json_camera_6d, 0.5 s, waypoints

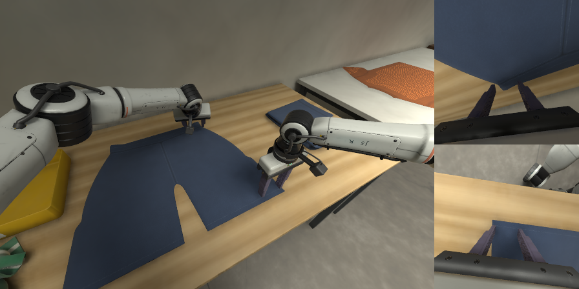R 177 144 561, 0 71 70, -90 31 -32, 61. L -101 -88 755, -8 20 98, -99 10 -10, 62. Base. Head 6 45. Camera 1313, 0 -71 -70
{"right": {"position": [0.177, 0.144, 0.561], "rotation": [0.442, 0.633, -0.636, -0.897, 0.308, -0.317], "gripper": 0.061}, "left": {"position": [-0.101, -0.088, 0.755], "rotation": [0.116, 0.975, -0.191, -0.990, 0.099, -0.099], "gripper": 0.062}, "base": [0.000, 0.000, 0.000], "head": [0.098, 0.781]}

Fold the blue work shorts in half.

{"right": {"position": [0.177, 0.144, 0.561], "rotation": [0.442, 0.633, -0.636, -0.897, 0.308, -0.317], "gripper": 0.061}, "left": {"position": [-0.101, -0.071, 0.772], "rotation": [0.123, 0.974, -0.190, -0.989, 0.105, -0.104], "gripper": 0.062}, "base": [0.000, 0.000, 0.000], "head": [0.098, 0.782]}
